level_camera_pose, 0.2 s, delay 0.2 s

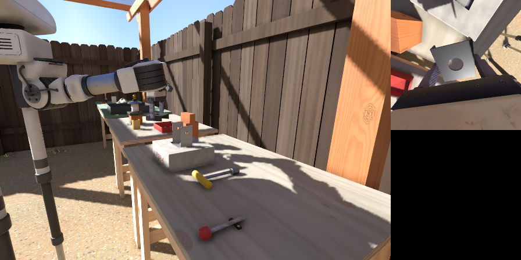R -192 158 1004, 0 100 0, -32 0 -95, 80. Base. Camera 358, 0 23 97, 100 -1 0
R452540501500600500468500405080 B500500500

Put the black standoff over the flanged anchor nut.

R475533482500600499426500433070
